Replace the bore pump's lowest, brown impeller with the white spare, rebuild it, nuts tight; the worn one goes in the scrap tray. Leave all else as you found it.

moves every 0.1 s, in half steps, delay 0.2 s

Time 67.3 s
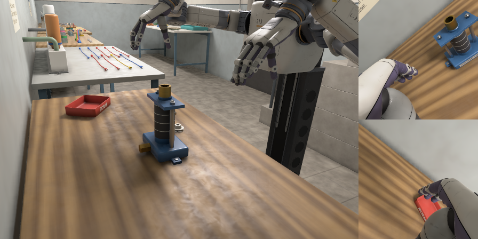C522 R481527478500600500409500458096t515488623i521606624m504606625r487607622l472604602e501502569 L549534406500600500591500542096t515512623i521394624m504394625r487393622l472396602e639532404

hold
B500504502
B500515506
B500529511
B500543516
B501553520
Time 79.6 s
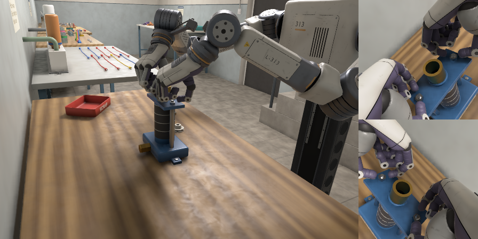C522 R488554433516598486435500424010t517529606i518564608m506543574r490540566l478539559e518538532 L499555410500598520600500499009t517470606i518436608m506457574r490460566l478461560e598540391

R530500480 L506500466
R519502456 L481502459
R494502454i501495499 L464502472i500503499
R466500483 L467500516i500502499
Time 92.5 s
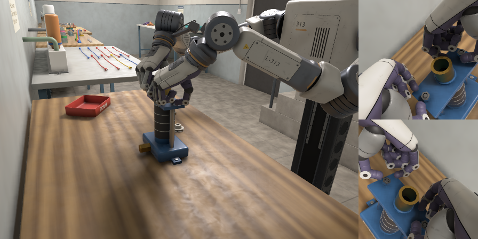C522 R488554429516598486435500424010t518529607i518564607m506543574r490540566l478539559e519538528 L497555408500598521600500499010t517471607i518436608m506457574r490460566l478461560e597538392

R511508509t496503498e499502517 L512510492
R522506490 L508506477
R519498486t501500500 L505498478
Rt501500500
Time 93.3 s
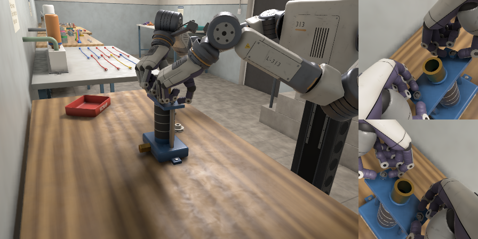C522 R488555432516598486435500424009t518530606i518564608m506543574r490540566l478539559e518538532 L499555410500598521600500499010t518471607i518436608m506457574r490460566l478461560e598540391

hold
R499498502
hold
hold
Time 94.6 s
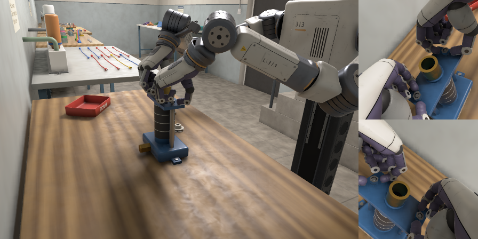C522 R488555432512598482419500442009t518530606i518564608m506543574r490540566l478539559e519539531 L499555409504598520598500479010t518471607i518436608m506457574r490460566l478461560e596538392

L500500500500520500500
L500500500500514500500
hold
L500500500
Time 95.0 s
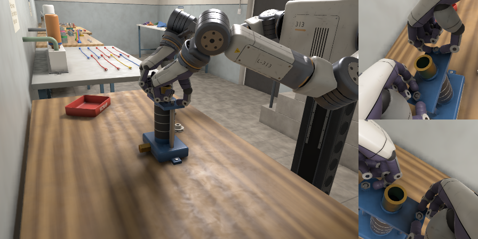C522 R488555432510598481411500454009t518530606i518564608m506543574r490540566l478539559e519539530 L499555410508598519592500462010t518471607i518436608m506457574r490460566l478461560e593535394

hold
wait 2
Rt500505500i500495500 Lt500495500i501505500
hold
Ri501495500 Li500505500
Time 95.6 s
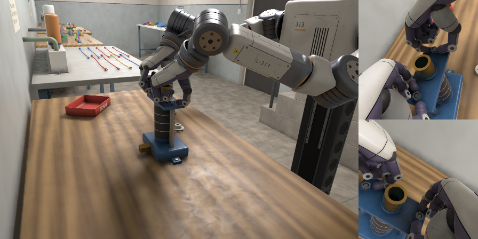C522 R488555432510598481411500454009t518530606i518564608m506543574r490540566l478539559e519539530 L499555410508598519591500459009t518470607i518436608m506457574r490460566l478461560e593534394

Rt500497500i501495500 Li500505500
Ri500497500 Lt500503500i500501500
Rt500501499i500498499m500500499 Lt500500498i500502498m500500499r500500499l500500499
Rt501505498i501496497m500500497r500500497l501500498 Lt500496497i501505497m500500497r500500497l501500497
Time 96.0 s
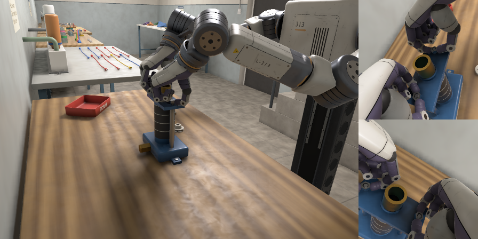C522 R488555432510598481411500454004t517532606i519558608m506543574r490540566l478539559e519539530 L499555410508598519591500459003t518467607i518441608m506457574r490460566l478461560e593534394

Rt501508497i501494496 Lt500494497i501506497
R502500501500494500500t501506497m500500497r500500497l501501497 L500500500500494500500t501495498m500500497r500500497l501499497
R501498498500484500500t500507498i501493497m500500497r500500497 L501498498500482500500t501494498i501507497m500500497r500500497
R500496500500476500500m500500497r500500497l501500498 L501496498500474500500m500500497l500500498
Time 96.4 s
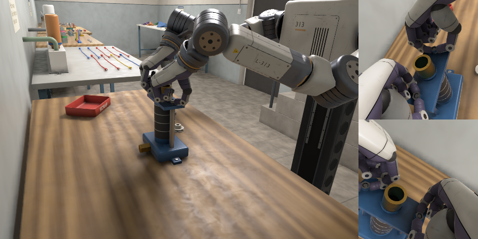C522 R488555432510598481412500453001t518534605i519557607m506543571r490540563l479539558e519539530 L499555410508598519591500459001t517466605i518442607m506457572r490460563l479461557e593534394

R500494500500472500500m500500497r500500497l500500498 L503496499500474500500t500494498i501507497m500500497r500500497l500500498
R500496500500474500500m500500497r500500497l500500498 L502496501500476500500m500500497l500500498
R498496499500478500500 L502498501500478500500
R498496499500484500500t501507497m500500497r500501497l500501498 L500498500502484501500m500500497r500499497l500499498
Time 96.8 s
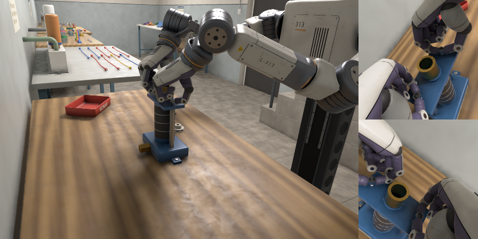C522 R488554432513598483420500440001t517534606i518557607m506543568r490540560l479540555e519539531 L499555410505598520597500475001t518466606i518443607m506457568r490460560l479460554e595536393

L500498500
L500498500500496500500
Rm500501498r499501499l500501499 Lt501493497m500499498r500499499l500499499
hold
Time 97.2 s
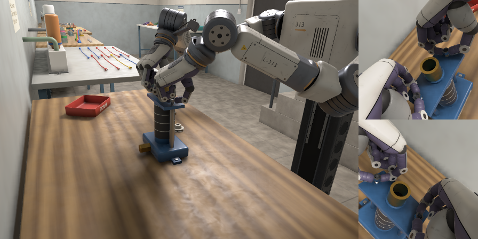C522 R488554432514598484426500433001t517534606i518557607m507543564r490541557l479541552e518538531 L499554410503598521599500484001t517466606i518443607m506457564r490459557l478459552e596538392

hold
Rm500501500r500502499l500500499 Lm500499500r500498499
R500502500
R499502502
hold
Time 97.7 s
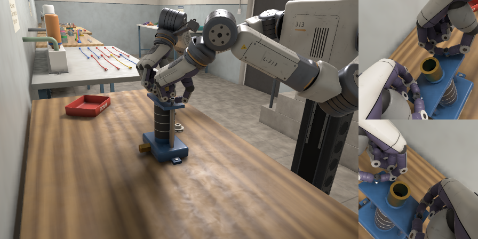C522 R488554432514598484426500433002t517534606i518557607m506545563r490543556l478542551e518538531 L499554410503598521599500485002t517466606i518443607m506455563r490457556l478458551e597538392

hold
hold
R500492500 L500490500
R500482500 L501478498
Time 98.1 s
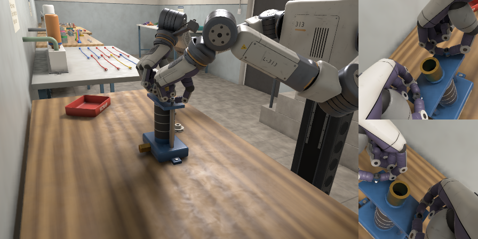C522 R488554432514598484426500433002t517534606i518557607m506545563r490543556l478542551e519538531 L499554410503598521599500485002t517466606i518443607m506455563r490457556l478458551e596538392

R499464502 L506460492
R499454513500498500500 L515454480500496500500
R490464544500494500500e491480535 L534472452500488500500e531494463
R482486577500490500500 L551504428500482500500
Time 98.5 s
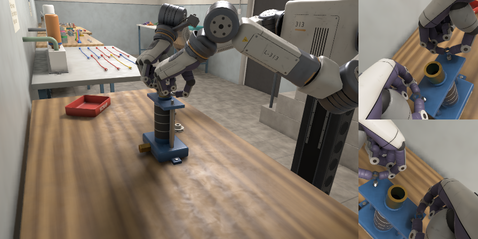C522 R488549433514598484426500433002t517534606i518557607m506545563r490543556l478542551e518537531 L499549409503598520599500485002t517466606i518443607m506455563r490457556l478458551e596536391

R479526589500490500500 L550552430500484500500
R482560582500490500500 L537590450500488500500
R484584563500492500500 L520612469
R486596553501494498500 L514620478501496498500
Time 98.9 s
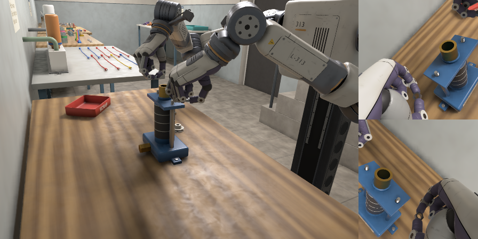C522 R485549447515598485430499428002t517534606i518557607m506545563r490543556l478542551e517535542 L508553397500598521600501495002t517466606i518443607m506455563r490456556l478458551e604539384

R489600545501494498500 L512620483501496498500
R491602542500494500500 L510616487500496500500
R492604534 L506604492
R493602525500498500500 L502588496
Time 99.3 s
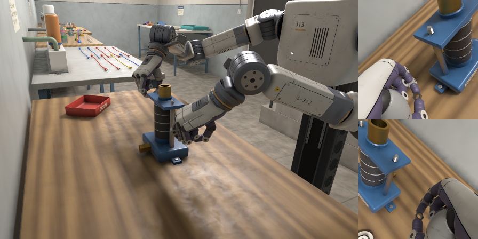C522 R482568457516598486434500425002t517534606i518557607m506545563r490543556l478542551e522543554 L511576392501598521600500498002t517466606i518443607m506455563r490456556l478458551e612550384

R498592514 L500566500
R499576506e514520508 L500546500
R500556500 L500524500
R500538500t502507496
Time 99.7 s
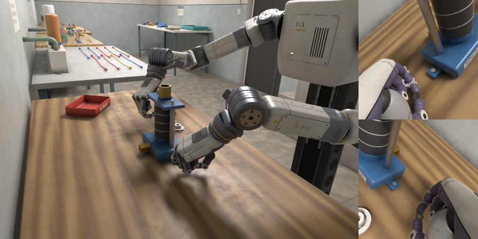C522 R481587462516598486435500424002t517534606i518557607m506545563r490543556l478542551e527550560 L511592392500598521600500499002t517466606i518443607m506455563r490456556l478458551e616558387

R501520498
hold
R500500500
hold
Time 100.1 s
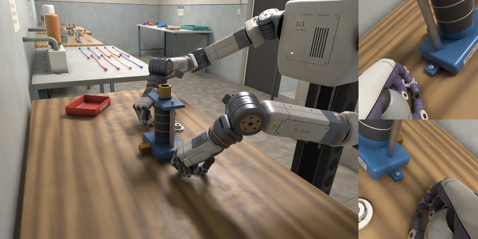C522 R481594462516598486435500424002t518535605i518557608m506545563r490543556l478542551e528552560 L511594392500598521600500499002t517466606i518443607m506455563r490456556l478458551e616558387

hold
R500500500
Rt500505498i501495498 Lt501495498i501506498
R500498500t500502499i500498499 L500498500t500498499i500502499
Rt500499500i500501500 Lt500501500i500499500
R500496500t500496501i500503499 L500498500t500503500i500497500
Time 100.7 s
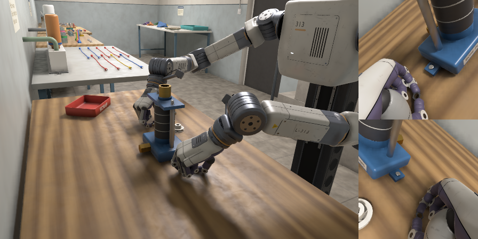C522 R481594462516598486435500424002t518535605i518557608m506545563r490543556l478542551e528552560 L511594392500598521600500499002t517466606i518443608m506455563r490456556l478458551e616558387

R500492500t500494501i499504499 L500494500t500505500i500496499
R500474500t500492501i499508499m500499505r500498504l501499504 L500474500t500508500i499492499m500501505r500502504l501502502
R500456500t499496500i499506500m500498507r500499504l500499503 L501456498t500504500i499494500m500500506l500501503
R499448497m500498508r500498507l501498506 L501448498m500500506r500502507l501502505
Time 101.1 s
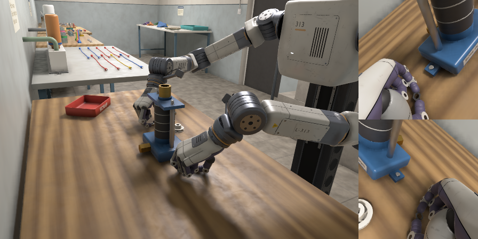C522 R482593462516598486435500424007t518531606i518561607m506545563r490543556l478542551e528552560 L511594392500598521600500499007t517469606i518439608m506455563r490456556l478458551e616558387

R501456498m500500506r500500504l500499503 L501456498m500500506r500501504l500501503
R500476500t500501500r500501503l500500503 L500474500m500501505r500500504
Rm500500502r500500502l500500502 Lr500500502l500500502
R500500500 Lr500500502
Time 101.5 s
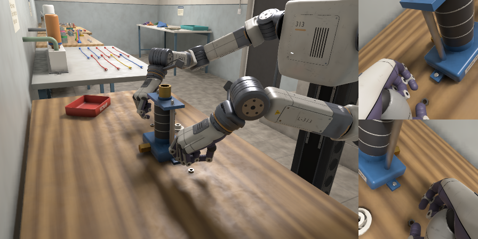C522 R482584461516598486435500424013t517527606i517567607m506543572r490541562l478539557e526549560 L512585391500598521600500499013t517473606i517434608m506456571r490459562l478460556e615556385

Rl501500501 Lm500500501r500500502
Rr500499501l501500501 Ll500500502
Lt500501502i500499502m500500501
Rr500499501 Lt501506510i499491511m499499512
Rr500500501 Lt500520517i500476517m498490532r500501500
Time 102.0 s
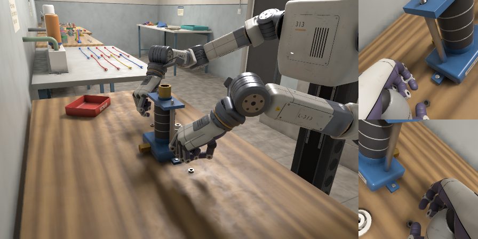C522 R482583461516598486435500424012t517527606i517567607m506543574r490541565l479539559e526549560 L512584391500598521600500499013t517473606i517433608m506456574r490459566l478461559e615555385

Lt499531515i505468513m499461546l501500500
Lt500531506i505475504m501441535
Lt498519500i506490500m502456516
Lt498508498i503495499m502474502
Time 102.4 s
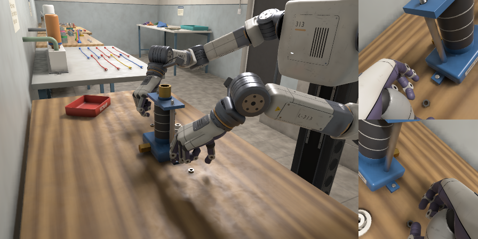C522 R481583461516598486435500424012t517528606i517567607m507543574r490540566l479539559e526549560 L511584391500598521600500499067t517499625i519402626m504433618r490460566l479461559e615555385

hold
hold
Rt500499501i500501502m500500501
Rt501493509i500509511m499501512
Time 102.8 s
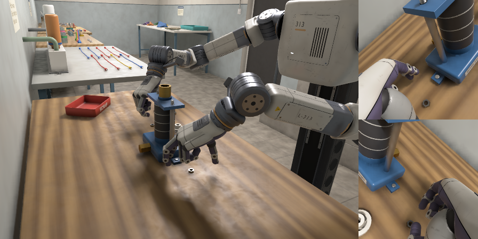C522 R482583461516598486435500424012t517528606i517567607m507543574r490540566l479539559e526549560 L511584391500598521600500499096t515511623i523394624m507395626r490460566l479461559e615555385

Rt501479517i500523517m498515535
Rt501470515i504532513m499537546
Rt498470506i506524505m501557535
Rt498482500i506511500m502546515
